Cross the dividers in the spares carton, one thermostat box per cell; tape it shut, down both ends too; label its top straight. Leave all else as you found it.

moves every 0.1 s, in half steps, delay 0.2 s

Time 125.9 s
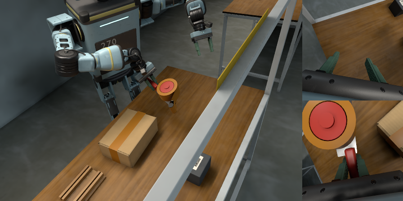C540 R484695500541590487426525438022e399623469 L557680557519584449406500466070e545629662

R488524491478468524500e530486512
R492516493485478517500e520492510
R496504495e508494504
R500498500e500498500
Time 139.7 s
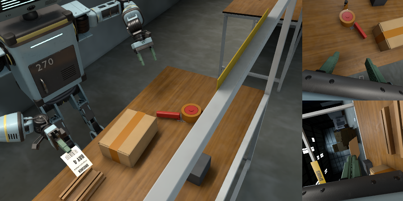C540 R395695404573516433488599510000e286660416 L477680543529584454415500447070e442629643

hold
hold
R522500526500498500500 L497502467500496500466
R546500553500494500500 L490504432500490500500
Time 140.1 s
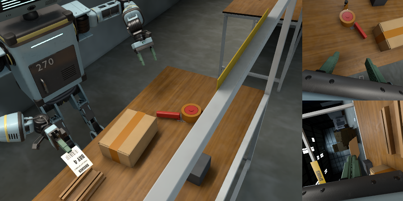C540 R394695404573516433488599510000e286660416 L477680543529584454415500447070e442629643

R568502574500490500500 L487506401500486500500
R580500587500490500500e585530512 L484504381500482500500
R586502595500490500500e596528519 L483506374500482500500
R585500596500488500500e594528526 L483504374500482500500
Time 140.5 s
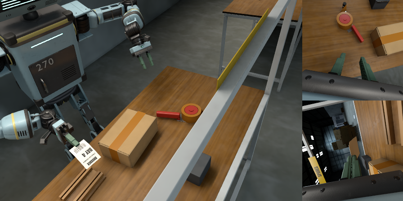C540 R405695416576516437488599510000e300666418 L475681526532584456420500440036e456635624

R583500597500488500500e591528533 L482506375500482500500
R582502596500488500500e592524540 L479506375500482500500
R584500595500488500500e588520545 L479502375499482498500
R581500591500488500500e584516549 L480504374499482498500
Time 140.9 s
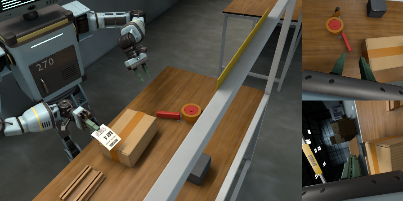C540 R424695438581516444487599509000e321672426 L472682499538584461429500430036e464641592

R563502575500492500500e566512543 L480508376500482500500
R542498551500494500500e546504530 L480504376500482500500
R520500525 L481504378499484498500
R506500508 L482504382499484498500
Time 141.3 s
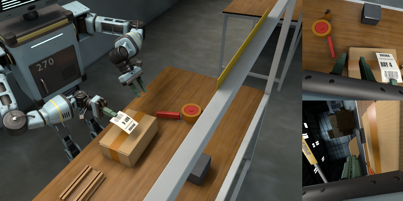C540 R440695456585515449487599507000e336675435 L468683471543584467440500420036e460643560

L484504404500488500500
L490502432499492498500
R500500500 L497502467499496498500
hold
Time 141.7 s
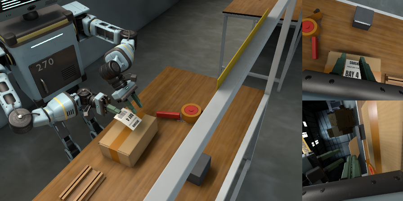C540 R441695458585515450486599507000e337675436 L464684448547584473449500414036e449642538

hold
hold
R499520496500498500500
R497540492500496500500
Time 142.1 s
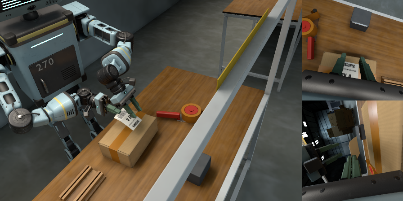C540 R441695458585515450486599507000e337675436 L464684445547584473450500413036e448642536

R495548494
R495542494500498500500 L500504500
R494536499 L494524502
R492530503 L486550505500498500500
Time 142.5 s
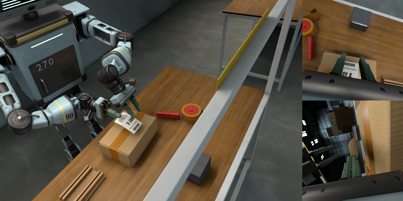C540 R441703457586515452486599507000e334678437 L464684445547584473450500413036e448642536

R492530506 L482566506
R492526503e497506502 L479570506500498500500
R496514501 L481572508500498500500
L481570508500498500500
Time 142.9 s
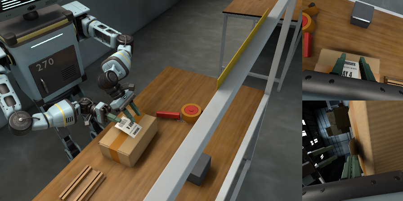C540 R439710458587516453486599507000e333681438 L461696446548584473451500413036e447649537

L486558505
L494546502
L498536501
L500530500e494506499
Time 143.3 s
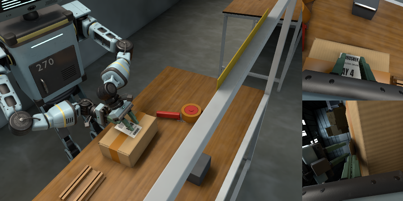C540 R439711457587516452486599507000e333681438 L458710447548584474452500412036e445656537

L500518500
hold
R498502501
hold
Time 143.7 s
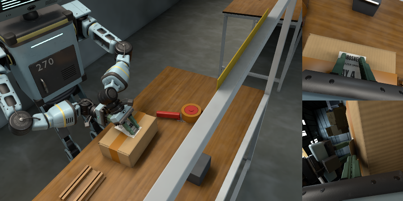C540 R439711457587516452486599507000e333680438 L457714447548584474452500412036e444657537

R500500500502500499514
L500506500
L500508500
hold
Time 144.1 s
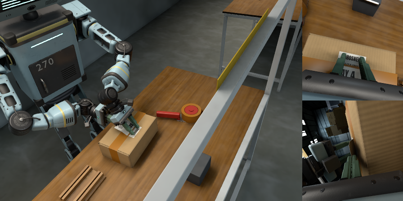C540 R439711458587516453486599508008e333681438 L457714447548584474452500412036e444657537

hold
hold
hold
hold
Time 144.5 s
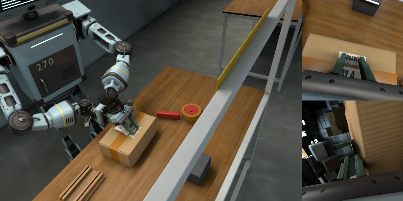C540 R439711458587516453486599508014e333681438 L457714447548584473452500412036e444657537

hold
hold
R503498498
hold
R502500499
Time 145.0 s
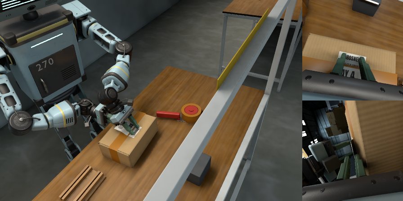C540 R439711457587516453486599508014e333681438 L457714447548584473452500412036e444657537

hold
R498500501
R485498509
R466498519
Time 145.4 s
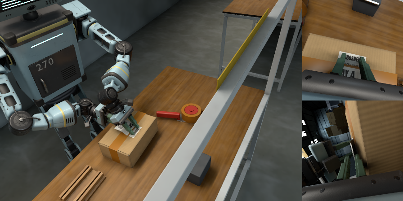C540 R439711458587516453487599508014e333681438 L457714447548584473452500412036e444657537

R448492530500498500500
R436478542 L504506502
R430452547e471496482 L502490503
R437434533e480488478 L492474509
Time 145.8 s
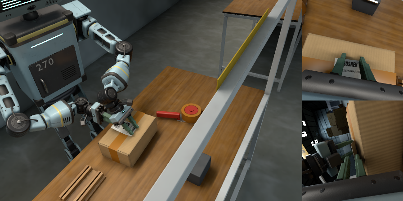C540 R429709463587515453486599507014e327683437 L457714447547584473452500412036e444657537

R453430524e489486483 L468478517
R469444516 L448504530
R486466508 L459520522
R496490501 L485530509
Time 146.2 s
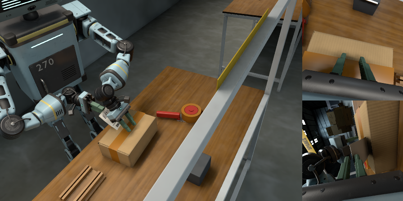C540 R418695469587516453486599507014e325680433 L450711451548584474452500412036e446656539

L498522501
L500506500
L498490501
L491474505
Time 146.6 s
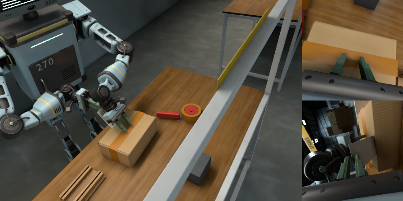C540 R417693469587515453486599507014e324680433 L448715452548584474452500412036e445658540

L469478516
L449500529
L460522523
L483530508
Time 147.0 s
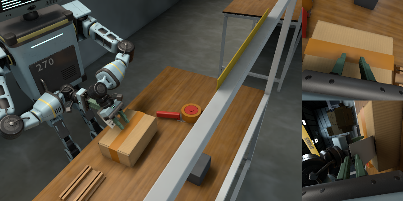C540 R418693469587515453487599507014e324680433 L442712456548584474452500412036e446658541

L497520500
L500506500
L500488500
L500470500
